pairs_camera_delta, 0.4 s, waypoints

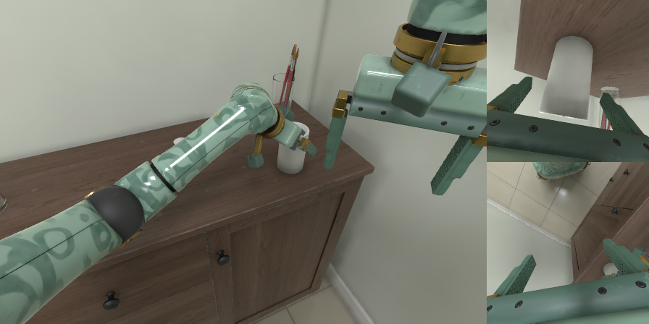R 165 8 318, 0 76 65, -93 -24 28, 110. L 119 -53 661, 51 21 84, -70 -46 54, 110. Camera 473, 0 -76 -65

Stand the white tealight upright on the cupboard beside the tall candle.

R: position x=+0 y=+0 z=+0 | L: position x=-79 y=-14 z=-20 rotation rx=-4.2 ry=-5.3 rz=-0.5
